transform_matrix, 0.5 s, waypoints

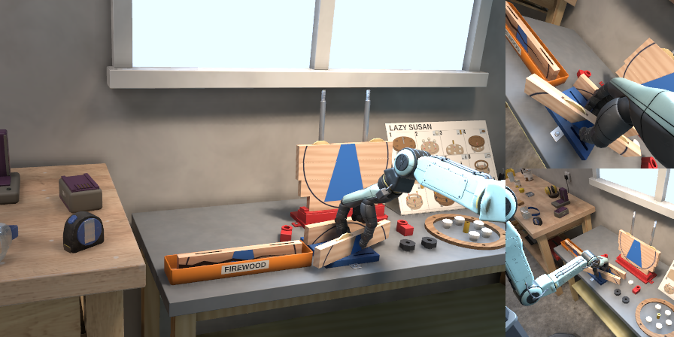R 512 -55 56, 0 0 -100, 100 5 0, 33, tips 19 30 148, 30 82 150, 8 82 150, -13 48 80. Base. Camera -282 992 638, 72 -62 -31, -64 -77 6
matrix: -0.047 0.999 0.000 0.512 0.999 0.047 -0.002 -0.055 -0.002 0.000 -1.000 0.056; gripper: 0.033; thumb: 0.019 0.030 0.148; index: 0.030 0.082 0.150; middle: 0.008 0.082 0.150; ring: -0.013 0.048 0.080
base: 0.000 0.000 0.000

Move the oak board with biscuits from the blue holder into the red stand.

matrix: -0.047 0.999 0.001 0.511 0.999 0.047 -0.002 -0.055 -0.002 0.001 -1.000 0.056; gripper: 0.019; thumb: 0.019 0.036 0.148; index: 0.030 0.073 0.150; middle: 0.008 0.074 0.150
